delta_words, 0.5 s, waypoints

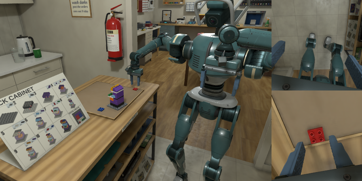R -11 556 1293, 0 100 0, -89 0 45, 44. L 318 311 664, 0 100 0, -77 0 64, 110. Base. Camera 613, -1 43 90, 100 1 0

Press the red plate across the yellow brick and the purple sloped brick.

R left 1 down 15 tipaway 0 L down 1 B500500500
